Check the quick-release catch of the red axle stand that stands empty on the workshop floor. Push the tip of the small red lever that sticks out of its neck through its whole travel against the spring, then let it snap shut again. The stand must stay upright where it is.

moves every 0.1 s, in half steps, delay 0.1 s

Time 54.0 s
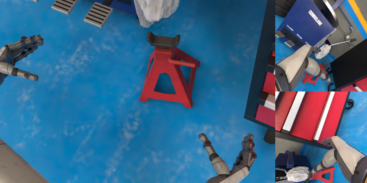C563 R516753338492506599593537506096t515488623i521606624m504606625r487607622l472604602e482756225 L395749399600507501501504400096t515512623i521394624m504394625r487393622l472396602e366763312

hold
R500506500 L500506500
R500516500e500516500 L500516500e500516500
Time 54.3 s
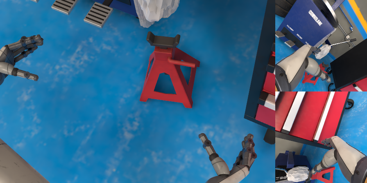C563 R516753338492506599593537506096t515488623i521606624m504606625r487607622l472604602e482756225 L394750399600507501501504400096t515512623i521394624m504394625r487393622l472396602e366763311

R500526500e502528500 L500524500e500528500
R500522500e504526501 L500522500e500526500
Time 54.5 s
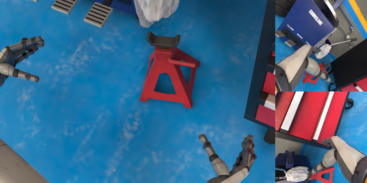C563 R516757338492506599593537506096t515488623i521606624m504606625r487607622l472604602e482759225 L394753399600507501501504400096t515512623i521394624m504394625r487393622l472396602e366766311

hold
hold
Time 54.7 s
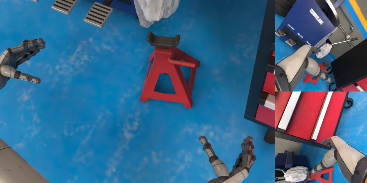C563 R516757338492506599593537506096t515488623i521606624m504606625r487607622l472604602e482761225 L394754399600507501501504400096t515512623i521394624m504394625r487393622l472396602e366767312

hold
hold
R489516516498496500500
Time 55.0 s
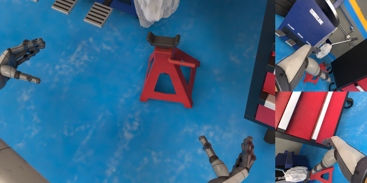C563 R516757338492506599593537506096t515488623i521606624m504606625r487607622l472604602e482761225 L394754399600507501501504400096t515512623i521394624m504394625r487393622l472396602e366767312

R476530536494492499500
R467544555492490498500
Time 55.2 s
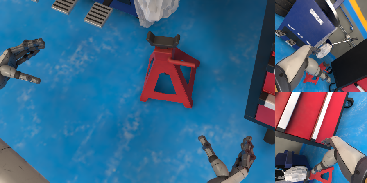C563 R513761342489508599593537508096t515488623i521606624m504606625r487607622l472604602e482762228 L394754399600507501501504400096t515512623i521394624m504394625r487393622l472396602e366767312

R460554567490490498500
R455558573491490496500e491528564
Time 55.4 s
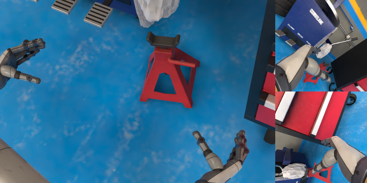C563 R510765347486510598592537509096t515488623i521606624m504606625r487607622l472604602e481766235 L394754399600507501501504400096t515512623i521394624m504394625r487393622l472396602e366767312

R455558573491488496500
R456558575490488498500
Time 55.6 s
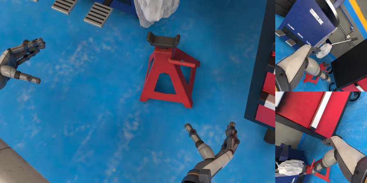C563 R505771355482514597593536512096t515488623i521606624m504606625r487607622l472604602e480768242 L395754399600507501501504400096t515512623i521394624m504394625r487393622l472396602e366767312

R456558575490488498500
R456558575490488498500
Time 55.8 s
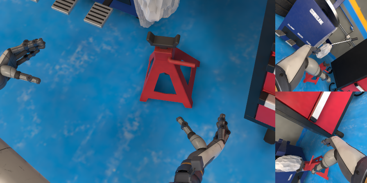C563 R500778364478517596592536515096t515488623i521606624m504606625r487607622l472604602e479770249 L395754399600507501501504400096t515512623i521394624m504394625r487393622l472396602e366767312

R456560577490488498500
R458556575490488498500e493502574
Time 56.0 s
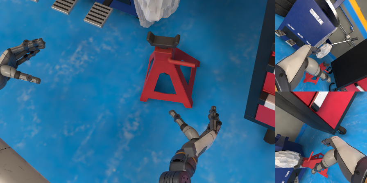C563 R495784372474521594592535518096t515488623i521606624m504606625r487607622l472604602e477771257 L395754399600507501501504400096t515512623i521394624m504394625r487393622l472396602e366767312

R460558578490488498500e494496578
R464556578490490498500e491492584
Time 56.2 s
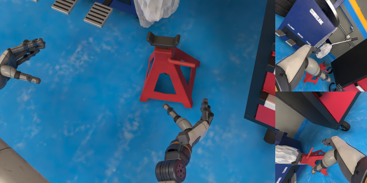C563 R489793383469525592591535522096t515488623i521606624m504606625r487607622l472604602e476771266 L394754399600507501501504400096t515512623i521394624m504394625r487393622l472396602e366767312

R464554576490490498500e491486586
R469548571490488498500e505478585
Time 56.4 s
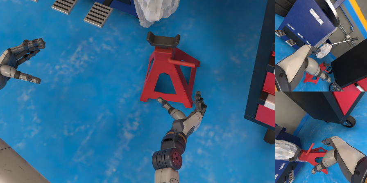C563 R486797389466527590591535523096t515488623i521606624m504606625r487607622l472604602e475769276 L394754399600507501501504400096t515512623i521394624m504394625r487393622l472396602e366767312

R479540563490490498500e517470579
R488530549492494498500e518472565
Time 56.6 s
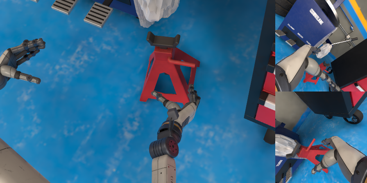C563 R482803399462532587590535527096t515488623i521606624m504606625r487607622l472604602e477766284 L394754399600507501501504400096t515512623i521394624m504394625r487393622l472396602e366767312

R495520534494496499500e513476547
R500510518
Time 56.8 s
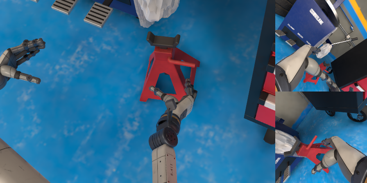C563 R481806402460533585589535528096t515488623i521606624m504606625r487607622l472604602e478763290 L394754399600507501501504400096t515512623i521394624m504394625r487393622l472396602e366767312

hold
hold
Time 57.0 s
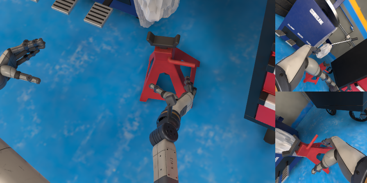C563 R481806403460534585589535528096t515488623i521606624m504606625r487607622l472604602e478763291 L394754399600507501501504400096t515512623i521394624m504394625r487393622l472396602e366767312

hold
R502500511
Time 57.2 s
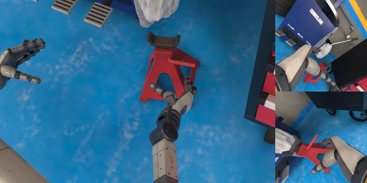C563 R482806403460534585589535528096t515488623i521606624m504606625r487607622l472604602e478763291 L394754399600507501501504400096t515512623i521394624m504394625r487393622l472396602e366767312

R504500523498498500500e506482530
R504498531e509474538
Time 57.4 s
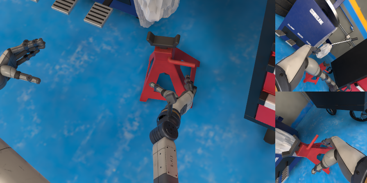C563 R482806406460534585589535528096t515488623i521606624m504606625r487607622l472604602e478761294 L394754399600507501501504400096t515512623i521394624m504394625r487393622l472396602e366767312

R506496530e504472540
R505492527e501474535
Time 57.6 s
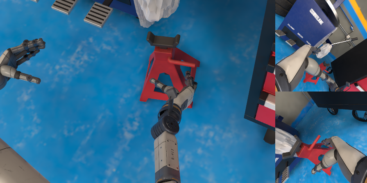C563 R483805410459535585589535528096t515488623i521606624m504606625r487607622l472604602e479758298 L394754399600507501501504400096t515512623i521394624m504394625r487393622l472396602e366767312

R504488523e503480527
R505482513e514490511
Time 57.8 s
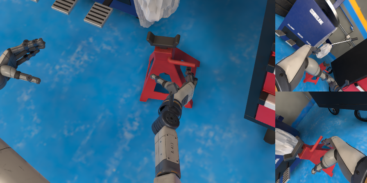C563 R483804412459534585589535528096t515488623i521606624m504606625r487607622l472604602e479756301 L394754399600507501501504400096t515512623i521394624m504394625r487393622l472396602e366767312

R505474505e523498496
R504468503e522502490
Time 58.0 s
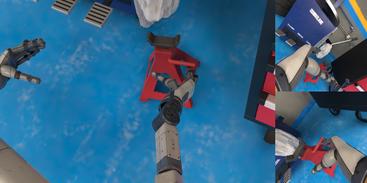C563 R483802412460535585589536528096t515488623i520605624m504606625r487607622l472604602e481755301 L394754399600507501501504400096t515512623i521394624m504394625r487393622l472396602e366767312

R499466504e518502491
R497470504i502501500
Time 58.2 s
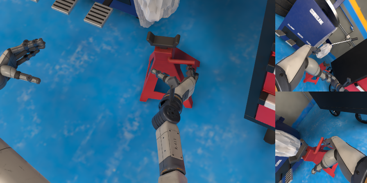C563 R483798412460535585589536528096t515488623i520606624m504606625r487607622l472604602e483756300 L394754399600507501501504400096t515512623i521394624m504394625r487393622l472396602e366767312

R499474504
R499484504
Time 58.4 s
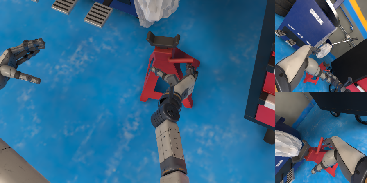C563 R483796412460535585589536527096t515488623i519606624m504606625r487607622l472604602e485756300 L394754399600507501501504400096t515512623i521394624m504394625r487393622l472396602e366767312

Ri503500500
hold
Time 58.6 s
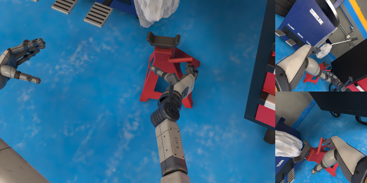C563 R483796413460535585589536527096t515488623i520605624m504606625r487607622l472604602e485756300 L394754399600507501501504400096t515512623i521394624m504394625r487393622l472396602e366767312

Ri504501500
hold
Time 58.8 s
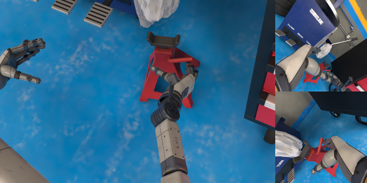C563 R483796413460535585589536527096t515488623i520605624m504606625r487607622l472604602e485756300 L394754399600507501501504400096t515512623i521394624m504394625r487393622l472396602e366767312

R497494504
R497490504504500499500
R498486502
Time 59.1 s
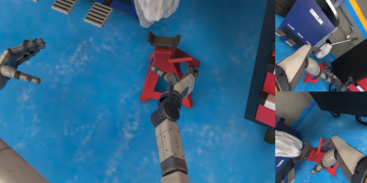C563 R483795413460535585589536527096t515488623i520606624m504606625r487607622l472604602e484756299 L394754399600507501501504400096t515512623i521394624m504394625r487393622l472396602e366767312

R498484502i504501500
R498486502502498498500
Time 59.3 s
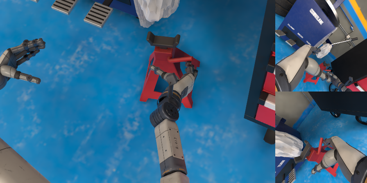C563 R483794413460534585589536527096t515488623i521607624m504606625r487607622l472604602e485756299 L394754399600507501501504400096t515512623i521394624m504394625r487393622l472396602e366767312

R497488504
R497488504i503499500
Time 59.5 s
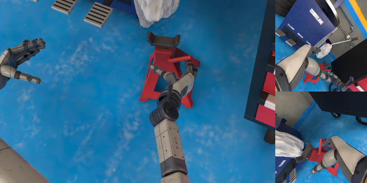C563 R483793413460534585589536528096t515488623i521607624m504606625r487607622l472604602e485756299 L394754399600507501501504400096t515512623i521394624m504394625r487393622l472396602e366767312

R497488504
R498490502
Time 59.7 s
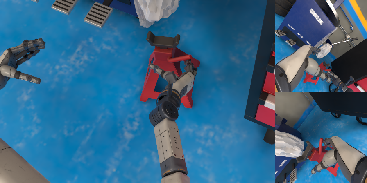C563 R483792413460534585589536528096t515488623i521606624m504606625r487607622l472604602e485756299 L394754399600507501501504400096t515512623i521394624m504394625r487393622l472396602e366767312

R495486503i503499501
R500500502500500498500
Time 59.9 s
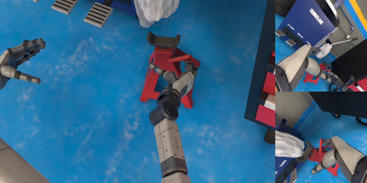C563 R483792413460534585589536527096t515488623i521606624m504606625r487607622l472604602e485756299 L394754399600507501501504400096t515512623i521394624m504394625r487393622l472396602e366767312

hold
hold
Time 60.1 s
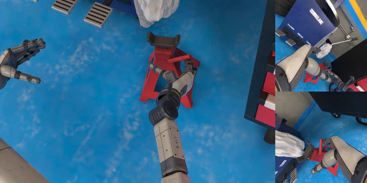C563 R483792413460534585589536527096t515488623i521607624m504606625r487607622l472604602e485756299 L394754399600507501501504400096t515512623i521394624m504394625r487393622l472396602e366767312

R500500500502498498500i503498501
hold
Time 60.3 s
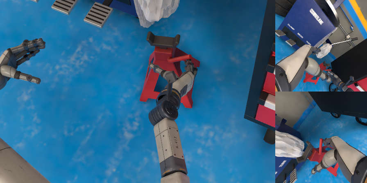C563 R483792413460534585589536527096t515488623i521607624m504606625r487607622l472604602e485756299 L394754399600507501501504400096t515512623i521394624m504394625r487393622l472396602e366767312

hold
hold
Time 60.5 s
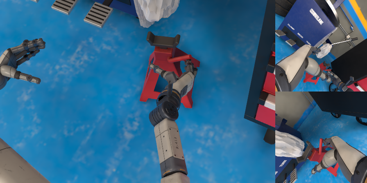C563 R483792413460534585589536528096t515488623i522607624m504606625r487607622l472604602e485756299 L394754399600507501501504400096t515512623i521394624m504394625r487393622l472396602e366767312

R500500498500498498500
R502502490i502497501
